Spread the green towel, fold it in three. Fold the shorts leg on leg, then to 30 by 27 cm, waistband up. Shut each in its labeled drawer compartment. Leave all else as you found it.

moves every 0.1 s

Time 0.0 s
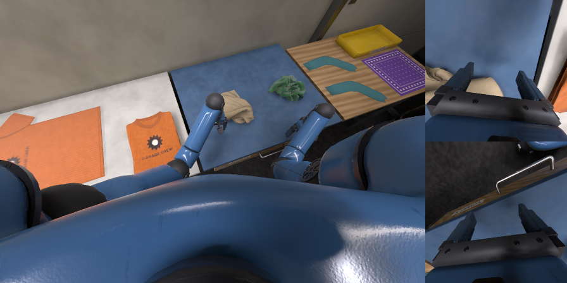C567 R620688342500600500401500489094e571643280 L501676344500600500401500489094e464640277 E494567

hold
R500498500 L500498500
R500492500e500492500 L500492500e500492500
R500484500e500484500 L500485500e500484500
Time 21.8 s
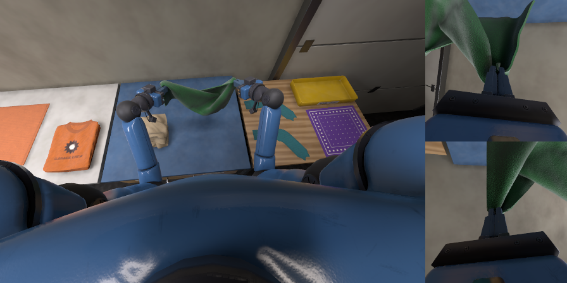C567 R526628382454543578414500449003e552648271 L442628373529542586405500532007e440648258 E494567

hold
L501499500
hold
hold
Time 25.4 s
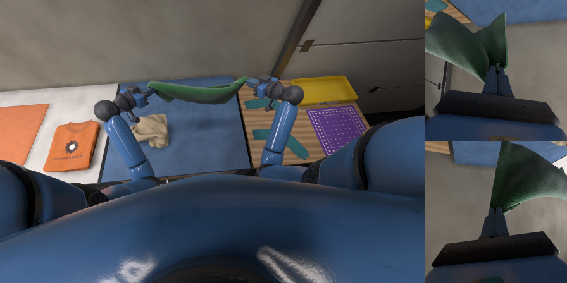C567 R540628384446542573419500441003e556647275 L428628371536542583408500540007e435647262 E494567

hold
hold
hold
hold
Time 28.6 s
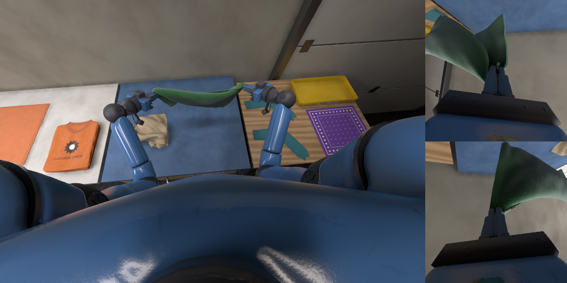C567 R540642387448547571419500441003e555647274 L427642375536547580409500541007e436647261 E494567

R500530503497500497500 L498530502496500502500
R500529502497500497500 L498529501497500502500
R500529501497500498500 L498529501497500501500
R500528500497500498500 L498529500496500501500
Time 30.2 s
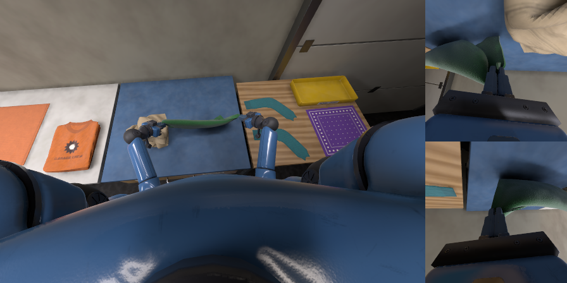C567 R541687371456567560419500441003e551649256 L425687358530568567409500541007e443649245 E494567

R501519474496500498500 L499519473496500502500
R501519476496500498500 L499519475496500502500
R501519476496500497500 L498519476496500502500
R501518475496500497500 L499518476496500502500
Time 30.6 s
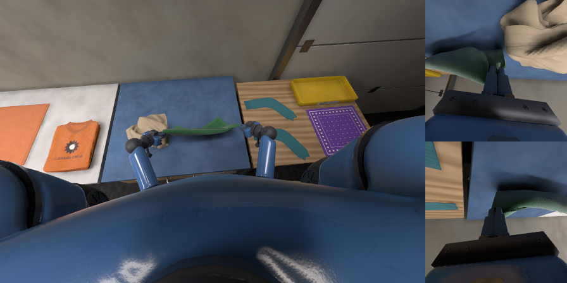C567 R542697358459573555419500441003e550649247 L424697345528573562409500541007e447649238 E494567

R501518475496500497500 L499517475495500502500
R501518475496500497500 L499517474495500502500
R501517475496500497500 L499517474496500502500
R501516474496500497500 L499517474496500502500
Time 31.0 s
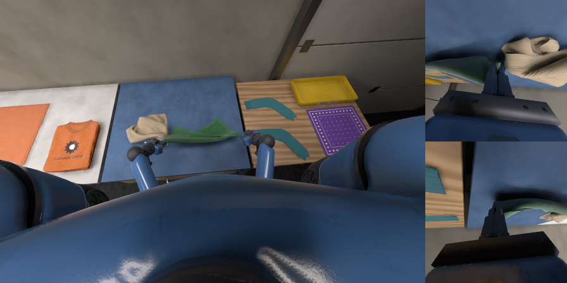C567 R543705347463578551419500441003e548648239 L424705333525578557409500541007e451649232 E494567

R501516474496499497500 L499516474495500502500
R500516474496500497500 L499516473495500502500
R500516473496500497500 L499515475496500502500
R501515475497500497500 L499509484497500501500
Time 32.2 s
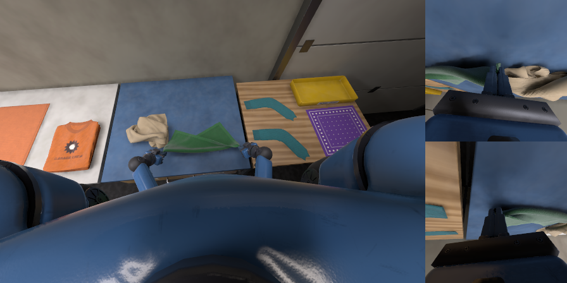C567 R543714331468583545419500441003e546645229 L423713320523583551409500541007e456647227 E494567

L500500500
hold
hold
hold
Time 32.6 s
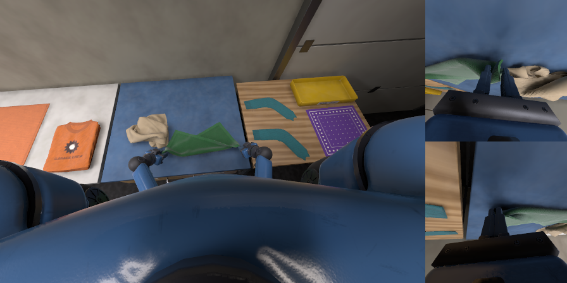C567 R543714331468583545419500441003e546645229 L423713320523583551409500541032e456647227 E494567

hold
hold
hold
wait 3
L500498500
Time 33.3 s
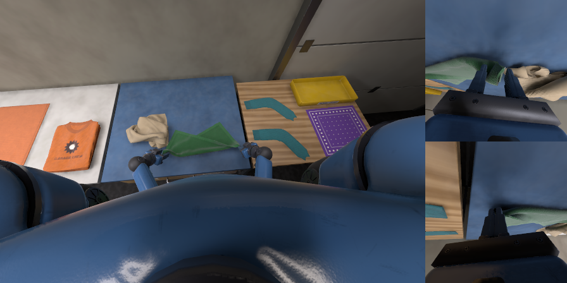C567 R543714331468583545419500441003e546645229 L423713320523583551409500541041e456647227 E494567

L498494499497501502500
L496488498494502503500
L494482499491503505500
L494479499488503506500
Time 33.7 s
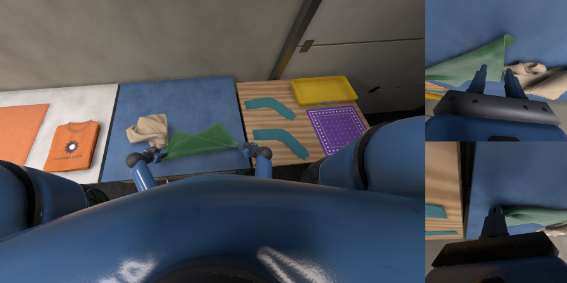C567 R543714331468583545419500441003e546645229 L422709320521587545410500543041e454648228 E494567

L495480500487503506500
L497482501488504506500
L499486503491504505500
L503491505494504503500
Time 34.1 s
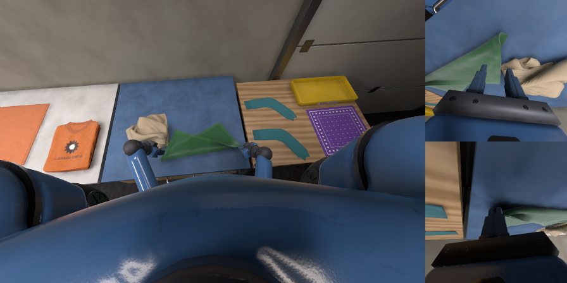C567 R543714331468583545419500441003e546645229 L420700320514596526412499548041e449649234 E494567

L511494509498505501500
L518494513500506499500
L526495516501506499500
L532495519502505499500
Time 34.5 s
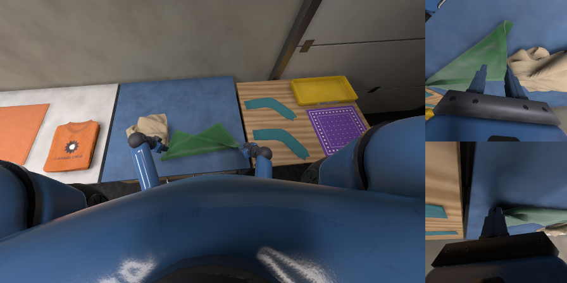C567 R543714331468583545419500441003e546645229 L428697326515596523417500555041e446649237 E494567

L536495522502505498500
L540495524502506498500
L542496525502506499500
L543497524501505499500
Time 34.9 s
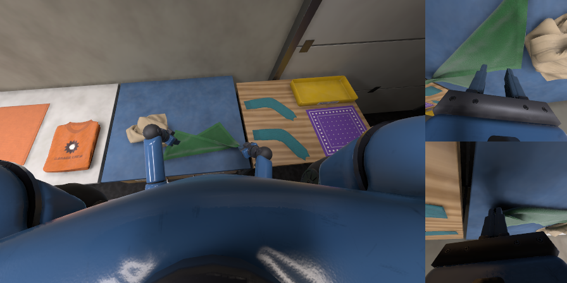C567 R543714331468583545419500441003e546645229 L445695336519595525422499562041e444649243 E494567

L543497524501505498500
L542498524502505498500
L539499523502505498500
L535500522501505498500
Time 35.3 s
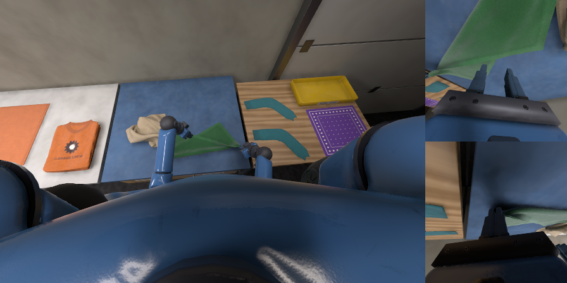C567 R543714331468583545419500441003e546645229 L464695347522594525427500568041e445649253 E494567

L533501521501504499500
L532503520501504499500
L531505520501503499500
L531507520501503499500
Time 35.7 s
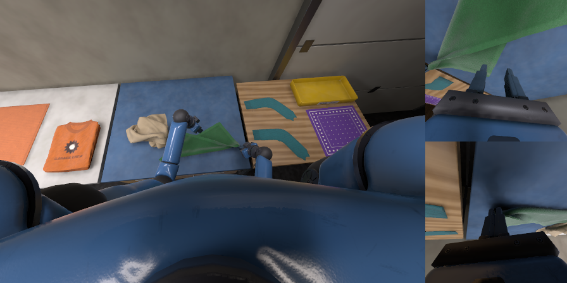C567 R543714331468583545419500441003e546645229 L478696356525594524431500572041e448647264 E494567

L531509520501503499500
L530511520501503499500
L530513520501503499500
L530514520501503499500
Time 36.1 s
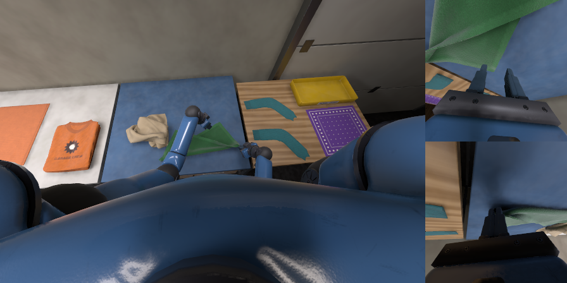C567 R543714331468583545419500441003e546645229 L490701364527593524434500575041e454643275 E494567

L530515520501503500500
L529515519501503500500
L523512515500503499500
L515508510
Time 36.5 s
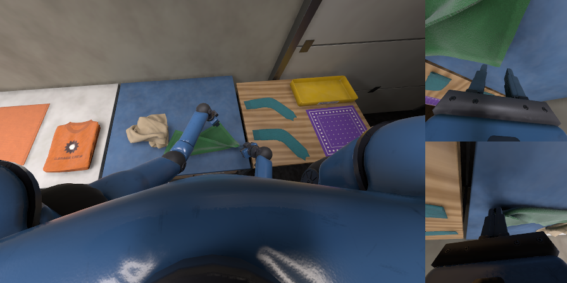C567 R543714331468583545419500441003e546645229 L504708374529593523438500578041e460636287 E494567

L507504505
hold
hold
hold
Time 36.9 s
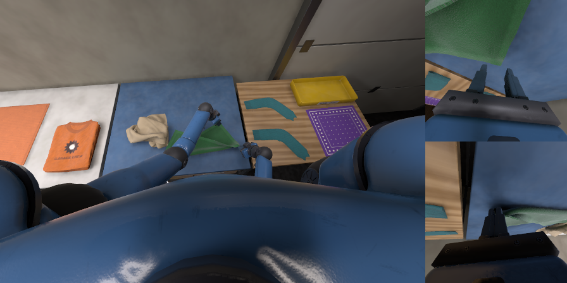C567 R543714331468583545419500441003e546645229 L506709375529593523438500578041e462635289 E494567

R500501500 L500501500
R500506500e500506501 L500505500e500506499
R500512500e500513501 L500512500e500514499
R500515500e500517500 L500516500e500517499
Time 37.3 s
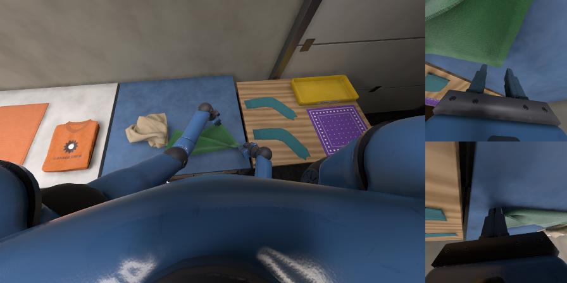C567 R543715331468583545419500441003e546645229 L506709375529593523438500578041e462635289 E494567

R500512500e500514500 L500512500e500514499
L500505500
hold
hold
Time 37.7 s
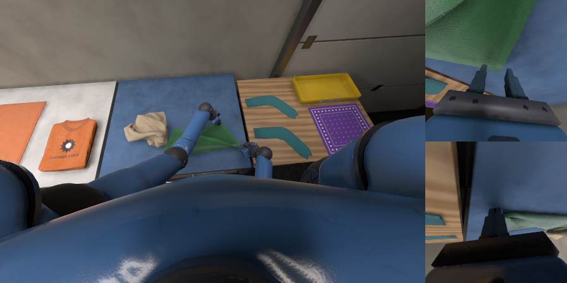C567 R543714331468583545419500441003e546645229 L506709375529593523438500578041e462635289 E494567

hold
hold
L502502500
L505504501
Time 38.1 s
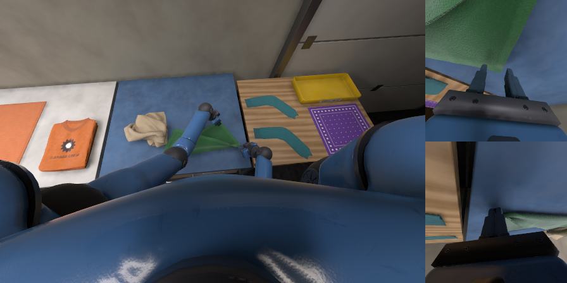C567 R543714331468583545419500441003e546645229 L506709375529593523438500578041e462635289 E494567

L509507502
L511508503
L511509503501501500500
L511509502
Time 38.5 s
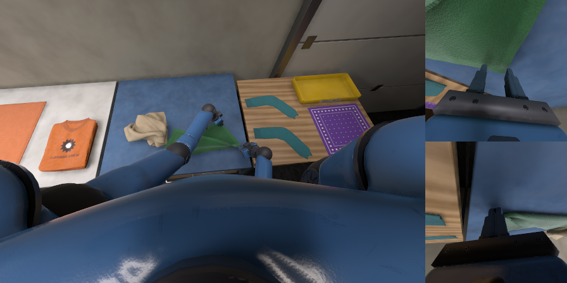C567 R543714331468583545419500441003e546645229 L511713376529593523438500579041e465631293 E494567

L509507501500500500500
L506504501
L503502500
hold
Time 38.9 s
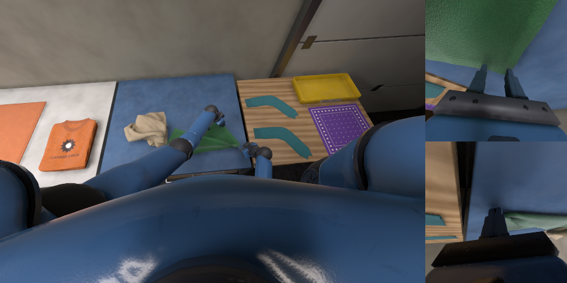C567 R543714331468583545419500441003e546645229 L514715377529593523438500579041e467629296 E494567

L500500500
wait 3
L500501500
hold
L501501500
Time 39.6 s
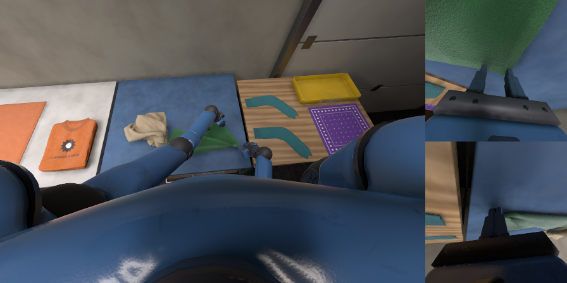C567 R543714331468583545419500441003e546645229 L514716377529593523438500579041e467628296 E494567

L501502500
L501503501
L500502501500500500490
L500502500500500500490
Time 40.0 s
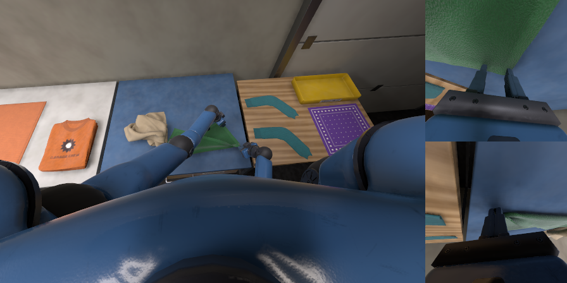C567 R543714331468583545419500441003e546645229 L514717377529593523438500579041e468627298 E494567

L500502500500500500490
L500501499500500500495
L500502499
R500500500
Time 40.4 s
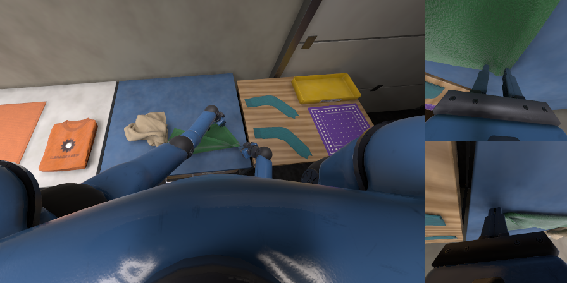C567 R543714331468583545419500441003e546645229 L514717377530593524438500579032e468627298 E494567

L500502500500500500493
hold
hold
L499502499
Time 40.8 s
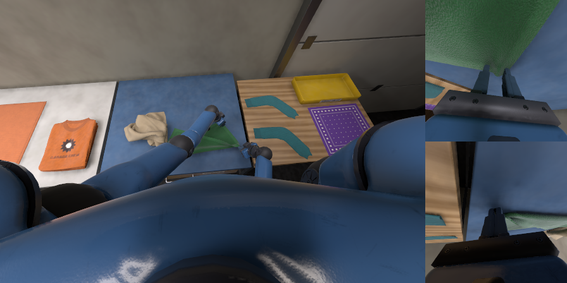C567 R543714331468583545419500441003e546645229 L514717378530592524438500579025e468627298 E494567

L499502499
hold
L500502499499500501492
hold
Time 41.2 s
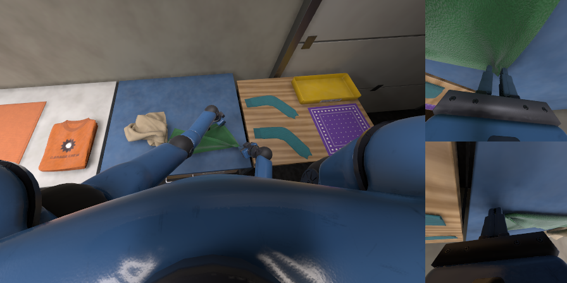C567 R543714331468583545419500441003e546645229 L514717378529593523438500579018e468626298 E494567

L500503500500500500500
hold
L499502499500500500491
L499502499500500500491
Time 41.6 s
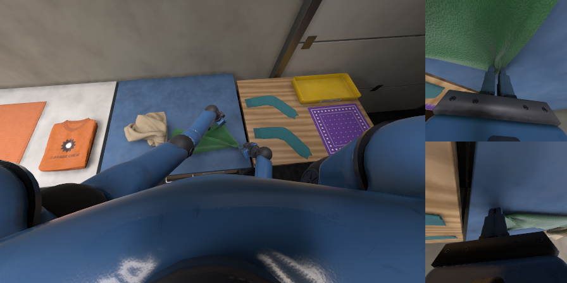C567 R543714331468583545419500441003e546645229 L515717378530593524438500579012e468626299 E494567

L499503499
hold
L500503499
hold
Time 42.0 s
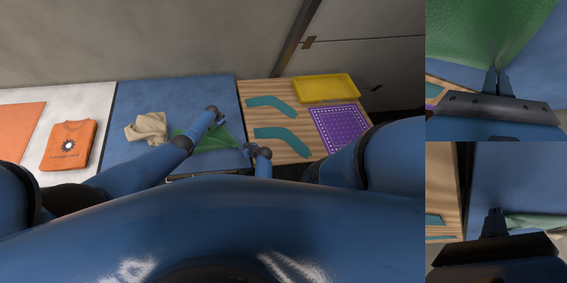C567 R543714331468583545419500441003e546645229 L515717378530592524438500579009e468626298 E494567

L499503499
hold
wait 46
R499494504 L495496499500499500500
R499488509499501500500 L490489500501497499500
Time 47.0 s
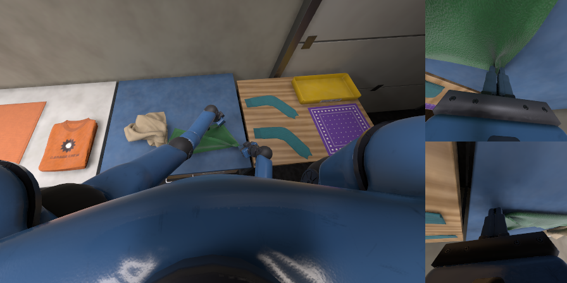C567 R543713332468583545419500441003e546645229 L513715377530592524437500578008e467628297 E494567

R498481514499502500500 L485479501502495498495
R496475517500503501500 L481472501502494498500
R495473517500503501500 L480469501503494497500
R494473518500503500500 L480469501503494497500
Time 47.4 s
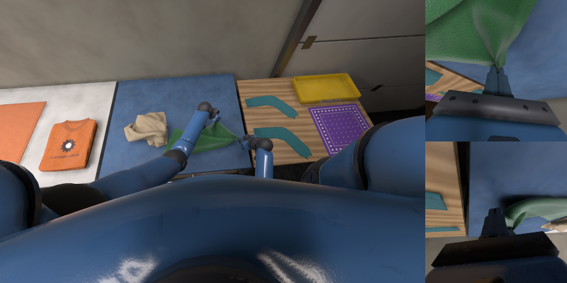C567 R541702340469583546416499445003e548647233 L505703378531590530431500572005e461636287 E494567

R494473519501503500500 L479471501503493497500
R494473520501503501500 L480472502503493497500
R493473521502503502500 L479472503504493497500
R491473521504503502500 L478471503505492497500
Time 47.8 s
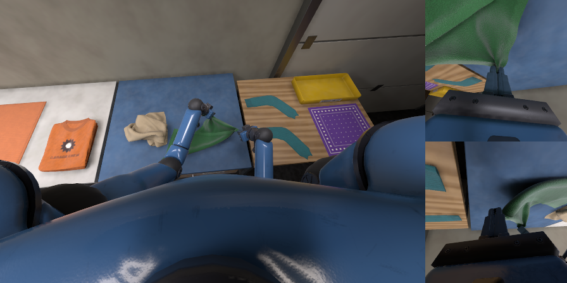C567 R538691347470582549414499449003e550648239 L497692378531587537424499565005e455641280 E494567

R489473520504503502500 L477472502506492497500
R488473521504502502500 L477473502506492497500
R488473522505502502500 L477473503506492496500
R487473522505503502500 L477474503506492496500
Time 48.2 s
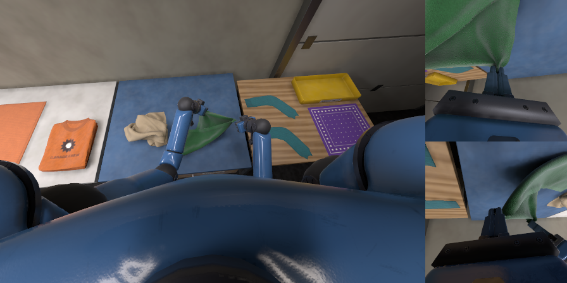C567 R532678358470577556412500452003e551649246 L485678380531581550416498554005e451644274 E494567

R486473522504503503500 L477474503506492497500
R486473521504502503500 L477473504506492497500
R486472521505502502500 L478473503506492496500
R486472521505503502500 L479473503506492496500
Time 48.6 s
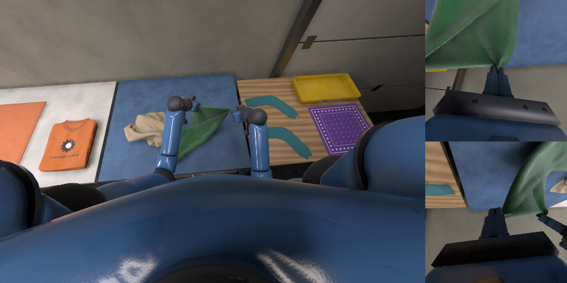C567 R526666368469572562410500456003e551649255 L475666381528574561410499543005e448645269 E494567

R487472521504503502500 L481473504506492497500
R488472521504503502500 L483472505506492497500
R489471521505503502500 L486471505506493497500
R490470520506502503500 L487471506506493498500
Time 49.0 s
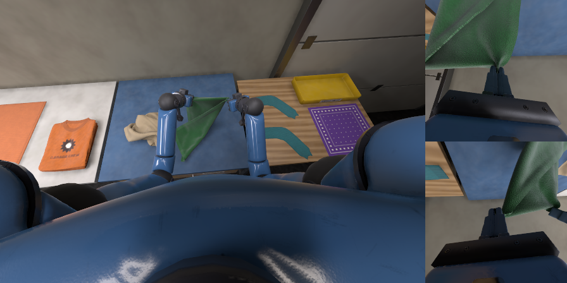C567 R520653377469567568409500459003e550649265 L468653383524567570406500533005e447646268 E494567

R492470519506502503500 L488471507506494499500
R492470519506503502500 L488470507507495499500
R492470519506503502500 L488470507507495499500
R492469519506503502500 L488469508506495499500
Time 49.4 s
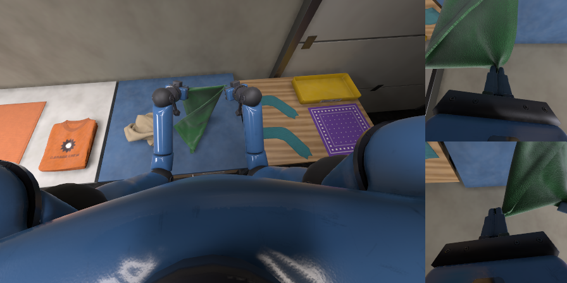C567 R516639386469559575407500462003e548647274 L463640386520559578403499525005e446645270 E494567

R492469519506504502500 L488469509506495499500
R493469519506504502500 L489469510506495499500
R494468518507503502500 L490468511507495499500
R494467518507503502500 L490467511507495500500
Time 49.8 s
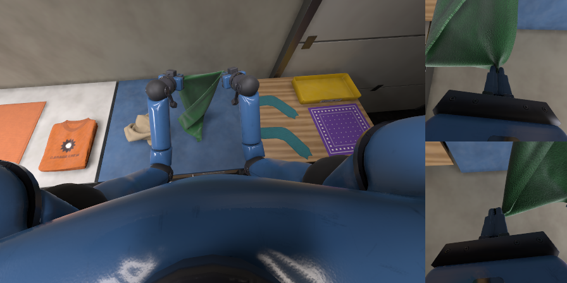C567 R512625394470551581406500466003e545645283 L459626390516550585402499519005e446643275 E494567

R495468518506504502500 L490468511506494500500
R495468518506504502500 L491467512506494499500
R496467518506503502500 L492467513506495499500
R496467517506503502500 L493468513506495500500
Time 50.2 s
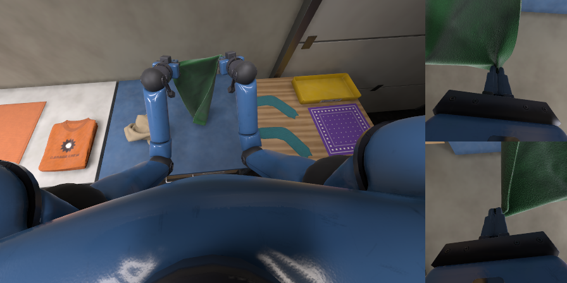C567 R509611402472543586405500469003e541640293 L456611396510542590401500511005e446640282 E494567

R497473513505503502500 L495474510505495500500
R499481509504503501500 L496481507504496500500
R501490505 L498490503
hold
